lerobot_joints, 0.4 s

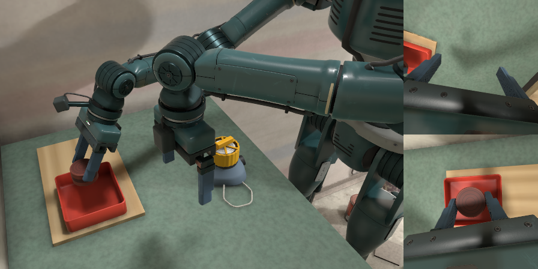R joints 53 10 -32 56 24 -71 15, 690 -169 114, 49 5 -87, 9 -100 0, 54. L joints 90 13 -92 64 -89 89 -124, 555 55 216, 0 1 -100, -7 100 1, 110. Torso joints 507. Base. Camera 753 459 649, -39 -69 -61, -87 49 0
{"right_j1.pos": 52.8, "right_j2.pos": 9.8, "right_j3.pos": -32.3, "right_j4.pos": 55.5, "right_j5.pos": 23.9, "right_j6.pos": -71.3, "right_j7.pos": 15.3, "right_grip.pos": 49, "left_j1.pos": 90.0, "left_j2.pos": 12.6, "left_j3.pos": -91.8, "left_j4.pos": 64.5, "left_j5.pos": -89.3, "left_j6.pos": 88.9, "left_j7.pos": -124.4, "left_grip.pos": 100, "t1.pos": 506.9, "forward.pos": 0.0, "left.pos": 0.0, "turn_left.pos": 0.0}

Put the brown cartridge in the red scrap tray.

{"right_j1.pos": 52.8, "right_j2.pos": 9.8, "right_j3.pos": -32.3, "right_j4.pos": 55.4, "right_j5.pos": 23.9, "right_j6.pos": -71.3, "right_j7.pos": 15.2, "right_grip.pos": 37, "left_j1.pos": 90.0, "left_j2.pos": 12.5, "left_j3.pos": -91.9, "left_j4.pos": 64.4, "left_j5.pos": -89.3, "left_j6.pos": 88.9, "left_j7.pos": -124.4, "left_grip.pos": 100, "t1.pos": 506.9, "forward.pos": 0.0, "left.pos": 0.0, "turn_left.pos": 0.0}
